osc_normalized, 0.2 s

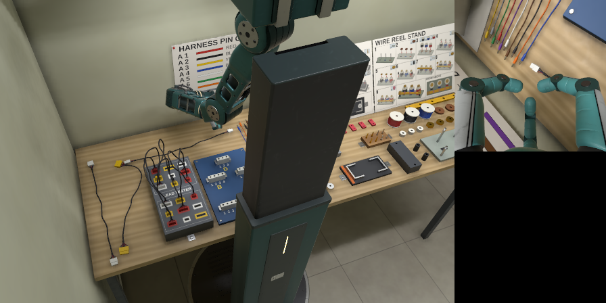R 415 -35 849, 1 -50 -87, -1 87 -50, 26, tips 0 -22 136, 18 11 137, -18 11 136. Base. Camera -630 386 1924, 61 -26 -75, -38 -93 2

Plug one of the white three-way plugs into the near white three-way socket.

[-0.002, 0.000, -0.088, 0.000, 0.000, 0.000, 0.65, 0.000, 0.000, 0.000, 0.000, 0.000, 0.000, 0.000, 0.000, 0.000, 0.000, 0.000, 0.000]
